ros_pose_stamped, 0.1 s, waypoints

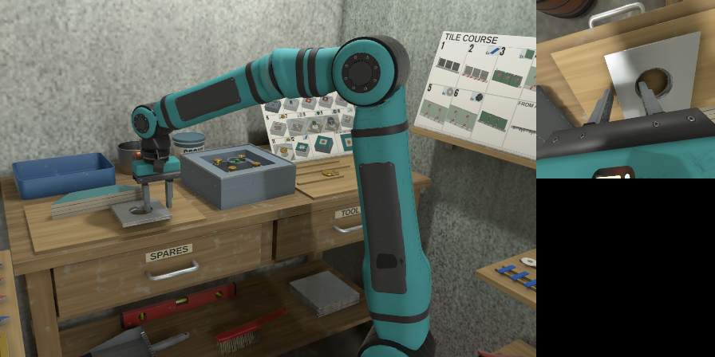R 627 311 33, 0 0 -100, 3 100 0, 46. Camera -466 682 517, 79 -51 -34, -53 -85 3
pose: {position: {x: 0.6270, y: 0.3109, z: 0.0330}, orientation: {x: 0.014, y: 1.000, z: -0.001, w: 0.000}}
gripper: {position: 0.0457}

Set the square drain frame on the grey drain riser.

pose: {position: {x: 0.6275, y: 0.3114, z: 0.0333}, orientation: {x: 0.014, y: 1.000, z: 0.001, w: 0.001}}
gripper: {position: 0.0217}
